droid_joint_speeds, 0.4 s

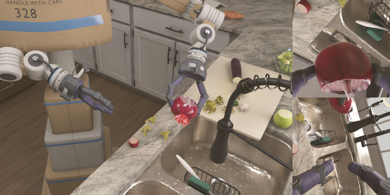R joints 59 5 -82 92 -18 -33 94, 419 178 178, 42 80 -42, 56 14 82, 20, tips 0 -18 146, 0 18 147. L joints -18 58 27 116 -60 -7 4, 401 407 144, 67 -38 -64, 16 91 -37, 72, tips 0 48 146, 0 -40 146. Torso joints 634. Camera 1038 187 696, -78 12 -62, 16 99 0

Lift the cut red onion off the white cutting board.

[-0.02, -0.12, -0.04, -0.17, 0.10, 0.00, -0.10, 0.84, 0.000, 0.000, 0.000, 0.000, 0.000, 0.000, 0.13, -0.44, -0.44, 0.22, 0.30, -0.07, -0.33, 0.55, 0.000, 0.000, 0.000, 0.000, 0.000, 0.000, 0.000]
